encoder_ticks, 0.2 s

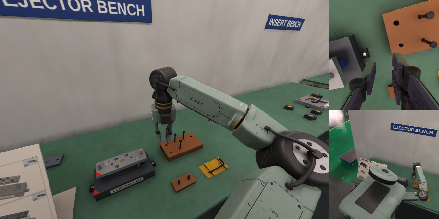R joints 76 107 -67 109 -65 104 45, 625 -127 138, 0 1 -100, -9 -100 -1, 24. Torso joints 590. Base. Camera 243 -25 495, 84 -24 -49, -27 -96 0
2916,3270,1283,3285,1310,3237,2556,24,590,0,0,2048

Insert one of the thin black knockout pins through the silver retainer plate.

2956,3270,1243,3242,1277,3221,2458,24,590,0,0,2048
